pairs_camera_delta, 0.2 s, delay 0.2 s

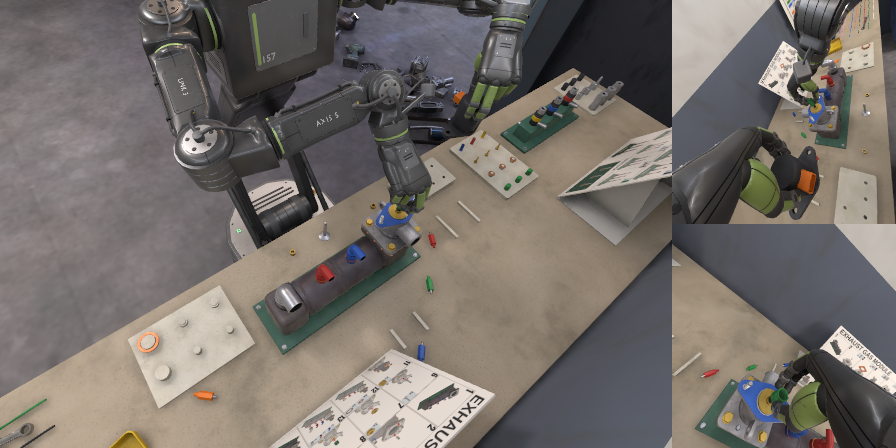R 135 -50 730, -6 52 85, 58 71 -39, 15, tips 15 32 124, 23 62 125, 7 62 125, -10 41 58, -22 42 53. L 281 -246 746, -6 52 85, 16 -84 53, 45, tips 16 -15 124, 24 -75 125, 7 -75 125, -10 -43 56, -22 -42 51. Base. Camera 821, 6 -53 -85

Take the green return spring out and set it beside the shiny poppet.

R: position x=-18 y=-20 z=-27 grip=-15 thumb thumb_x=+0 thumb_y=+5 thumb_z=-2 index index_x=+0 index_y=-1 index_z=-1 middle middle_x=+0 middle_y=-4 middle_z=-1 ring ring_x=-1 ring_y=+2 ring_z=-1 little little_x=+0 little_y=-1 little_z=+0 | L: position x=+0 y=-1 z=-1 grip=-14 thumb thumb_x=+2 thumb_y=-27 thumb_z=-6 index index_x=-2 index_y=+13 index_z=-3 middle middle_x=+0 middle_y=+14 middle_z=-4 ring ring_x=+0 ring_y=+0 ring_z=+0 little little_x=+0 little_y=+0 little_z=+0
